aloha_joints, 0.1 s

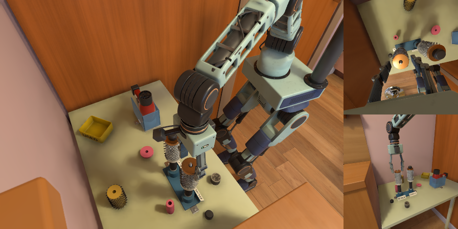R joints -35 41 -6 67 4 73 21, 541 323 1023, 0 0 -100, 16 -99 0, 69. Torso joints 352. Camera 687 610 1606, -20 -62 -76, -94 33 -2
[-0.618, 0.716, -0.099, 1.166, 0.070, 1.267, 0.367, 0.50, 0.352]

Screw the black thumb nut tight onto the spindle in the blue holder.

[-0.620, 0.705, -0.095, 1.143, 0.065, 1.300, 0.357, 0.50, 0.352]
